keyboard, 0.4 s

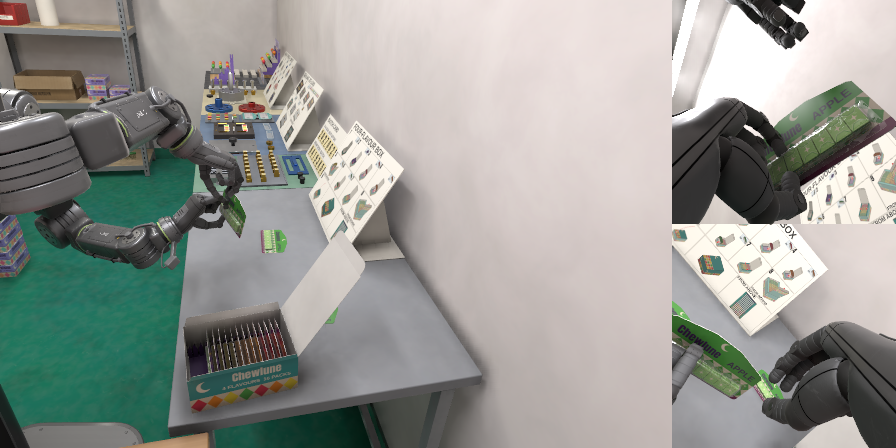R -206 376 783, 6 100 3, 89 -7 45, 13, tips 13 27 104, 20 52 105, 5 53 105, -8 34 55, -18 32 50. L -221 467 869, 81 24 53, -21 97 -10, 8, tips 14 -24 91, 16 -52 92, 6 -38 53, -8 -35 47, -18 -35 43. Base. Camera 643, 3 49 87, 100 -6 0

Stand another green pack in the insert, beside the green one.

R> a1 r5 w10 x1 L> r14 s33 i4 e3 l8 x8
